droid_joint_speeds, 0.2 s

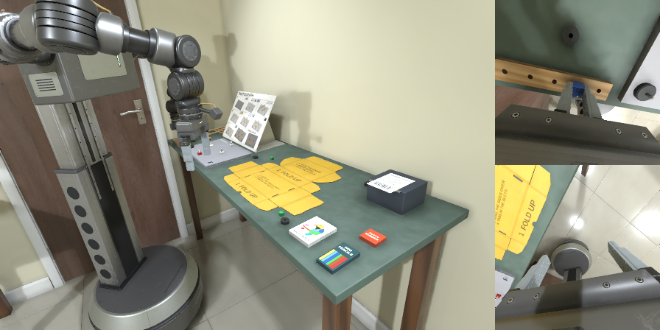R joints 90 26 -107 89 -73 0 153, 552 -212 1000, 0 0 -100, 0 -100 0, 110. L joints 26 88 -112 121 -5 -33 -44, 93 491 831, 0 0 -100, 68 -74 0, 19. Torso joints 875. Base. Camera 890 -866 1261, -26 89 -38, 97 24 -10

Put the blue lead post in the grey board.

[0.00, 0.01, 0.00, 0.01, 0.00, 0.00, 0.00, 0.00, 0.05, 0.25, 0.08, 0.28, -0.16, -0.05, 0.00, 1.00, 0.000, 0.000, 0.000, 0.00]
